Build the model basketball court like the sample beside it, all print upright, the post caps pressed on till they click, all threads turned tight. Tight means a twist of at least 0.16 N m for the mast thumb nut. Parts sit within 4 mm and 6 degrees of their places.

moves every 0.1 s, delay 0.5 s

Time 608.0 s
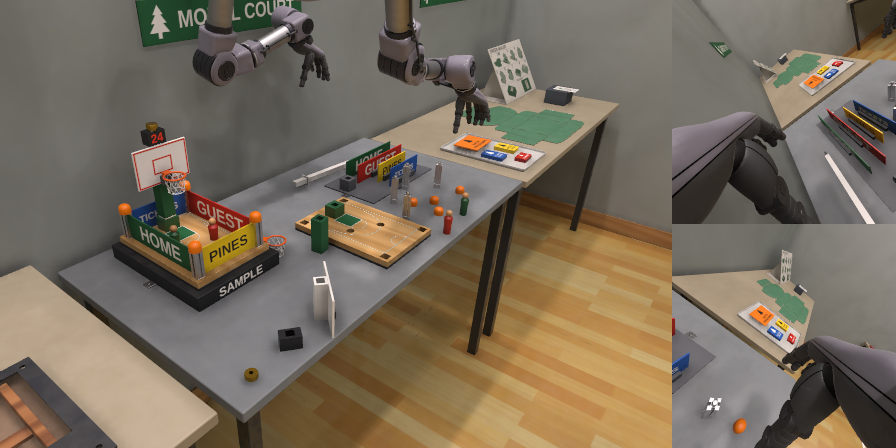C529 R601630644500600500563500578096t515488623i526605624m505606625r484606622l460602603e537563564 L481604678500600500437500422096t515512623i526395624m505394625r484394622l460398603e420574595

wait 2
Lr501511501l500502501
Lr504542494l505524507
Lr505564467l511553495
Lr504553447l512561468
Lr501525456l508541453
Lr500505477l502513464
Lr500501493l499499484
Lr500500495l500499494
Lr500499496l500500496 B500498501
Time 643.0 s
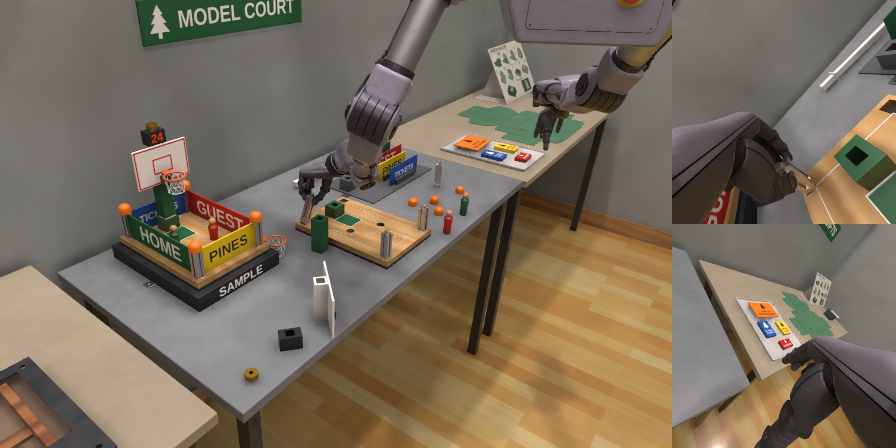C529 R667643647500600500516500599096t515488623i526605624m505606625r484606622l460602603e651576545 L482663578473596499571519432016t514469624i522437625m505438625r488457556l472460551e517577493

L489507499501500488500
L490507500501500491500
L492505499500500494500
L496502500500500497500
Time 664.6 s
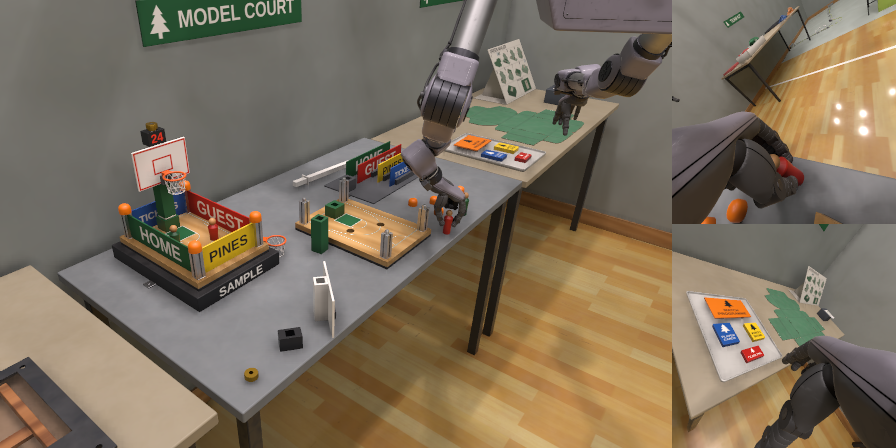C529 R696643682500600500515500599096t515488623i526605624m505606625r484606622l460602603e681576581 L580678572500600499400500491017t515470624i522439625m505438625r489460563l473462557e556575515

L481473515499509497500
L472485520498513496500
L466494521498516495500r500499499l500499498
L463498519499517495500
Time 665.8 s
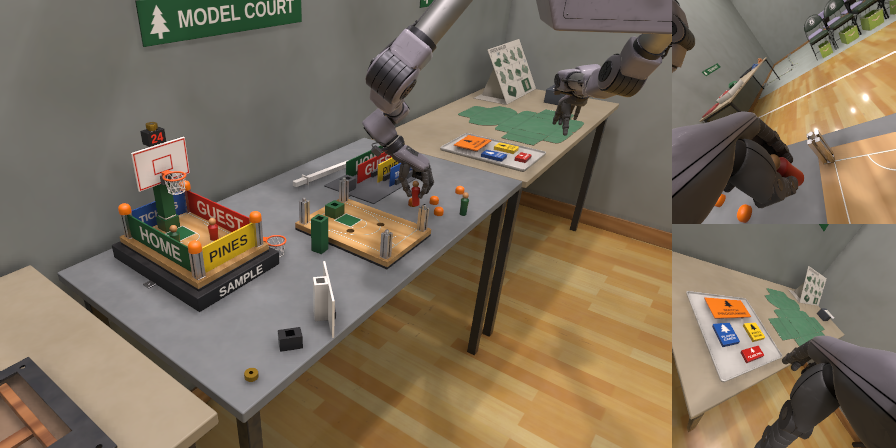C529 R696643682500600500515500599096t515488623i526605624m505606625r484606622l460602603e681576581 L555661583510599494406512531017t515470624i522439626m505438625r488458557l472461551e529566532

L482521491499509498500
L493523494
L499518498
L500511499
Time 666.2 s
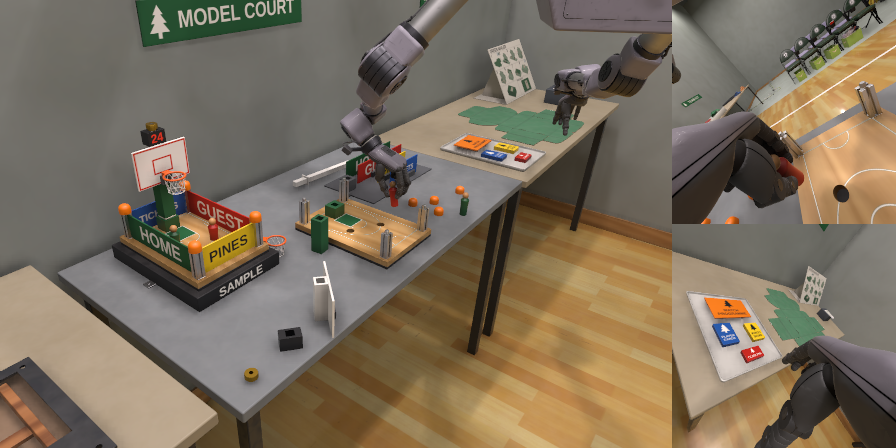C529 R696643682500600500515500599096t515488623i526605624m505606625r484606622l460602603e681576581 L538660579516598489417519553017t515470624i522439626m505438625r488458556l472461551e525565541

hold
hold
hold
hold
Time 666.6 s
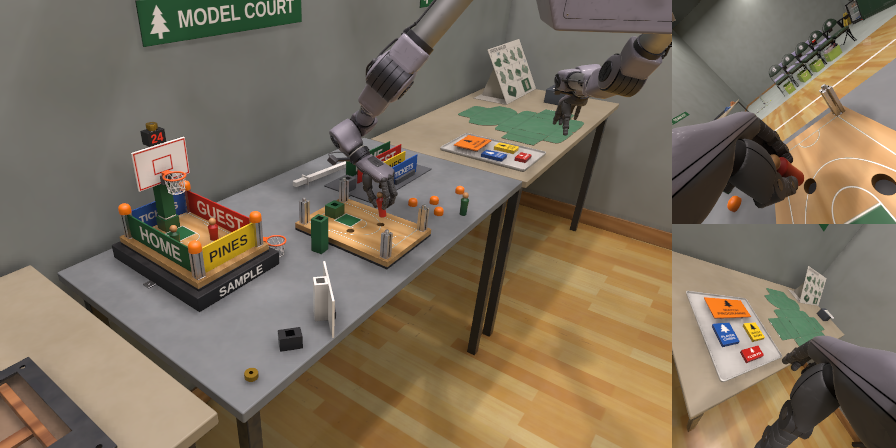C529 R696643682500600500515500599096t515488623i526605624m505606625r484606622l460602603e681576581 L531667576518597486424523561017t515470624i522439626m505438625r488458556l472461551e530570548

L499505499499500501500
L497509498
L499510499
L499507500499501500500
L500504500
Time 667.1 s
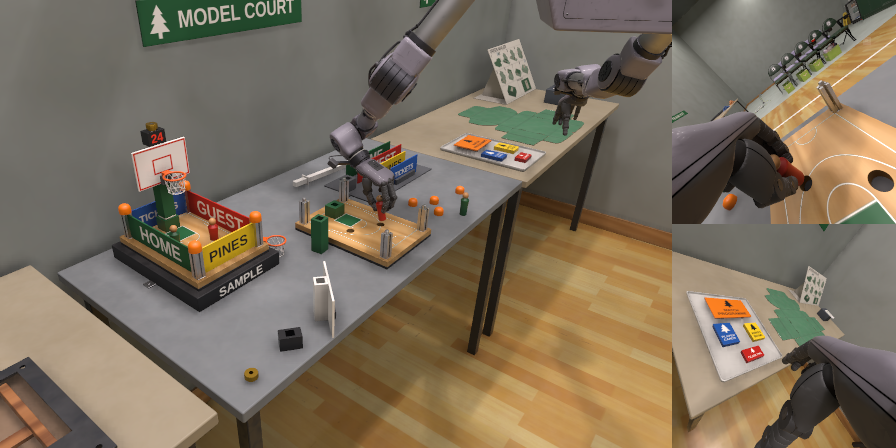C529 R696643682500600500515500599096t515488623i526605624m505606625r484606622l460602603e681576581 L531669575517597486424522561017t515470624i522439626m505438625r488458556l472461551e532572549

L499502501
L498500501500500501500
L497500502
L497501502
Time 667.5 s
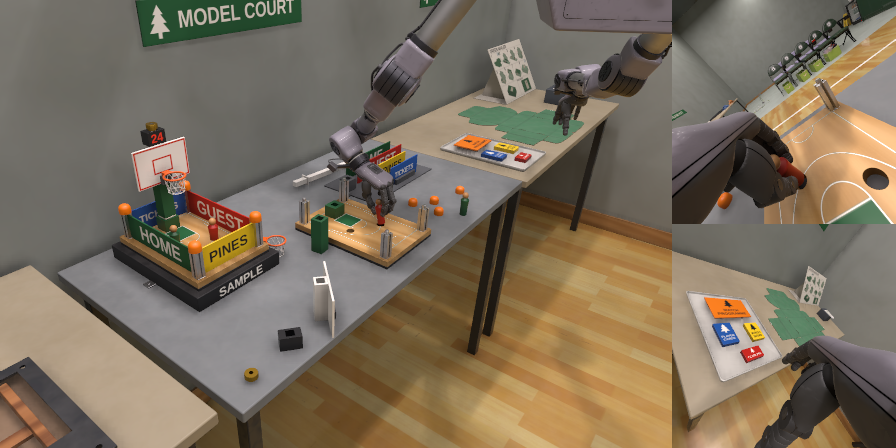C529 R696643682500600500515500599096t515488623i526605624m505606625r484606622l460602603e681576581 L530672575516597485424522561017t515470624i522439626m505438625r488458556l472461551e535574552

L497501502
L498501502502500502500
L499502500503500503500
L501503498505500506500
